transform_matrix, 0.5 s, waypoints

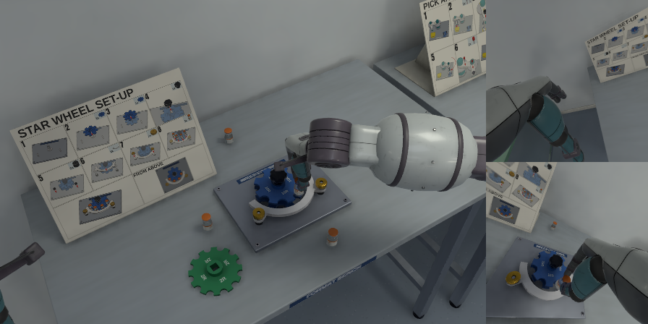R 690 -501 104, -1 -1 -100, 79 -61 -1, 5, tips 21 40 153, 24 76 155, 9 55 79. L 777 144 315, 0 1 -100, -100 -1 0, 119, tips 22 14 152, 30 -130 154, 6 -130 154. Camera 267 107 946, 49 -49 -72, -75 -66 -6
right matrix: 0.609 0.793 -0.011 0.690 0.793 -0.609 -0.005 -0.501 -0.011 -0.005 -1.000 0.104; gripper: 0.005; thumb: 0.021 0.040 0.153; index: 0.024 0.076 0.155; middle: 0.009 0.055 0.079
left matrix: 0.008 -1.000 0.002 0.777 -1.000 -0.008 0.006 0.144 -0.006 -0.002 -1.000 0.315; gripper: 0.119; thumb: 0.022 0.014 0.152; index: 0.030 -0.130 0.154; middle: 0.006 -0.130 0.154

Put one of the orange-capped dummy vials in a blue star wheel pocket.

right matrix: 0.609 0.793 -0.004 0.689 0.793 -0.609 -0.006 -0.503 -0.007 0.001 -1.000 0.099; gripper: 0.000; thumb: 0.022 0.054 0.148; index: 0.026 0.062 0.149
left matrix: 0.008 -1.000 0.002 0.778 -1.000 -0.008 0.007 0.144 -0.007 -0.002 -1.000 0.314
